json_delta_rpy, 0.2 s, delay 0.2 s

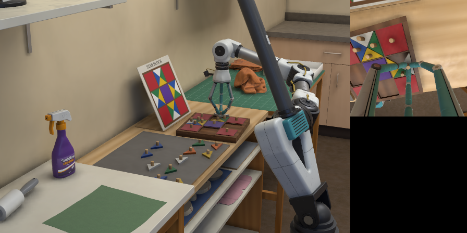R 625 -465 811, 0 0 -100, -51 -86 0, 7, tips 0 -11 198, 7 4 198, -8 5 198. Base. Camera -509 1644 1590, 52 -79 -32, -84 -55 0

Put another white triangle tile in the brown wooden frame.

{"arm": {"position": {"x": 0.5, "y": 0.0, "z": -5.3}, "rotation": {"roll": -0.1, "pitch": -0.3, "yaw": 0.0}, "grip": 0.00}}
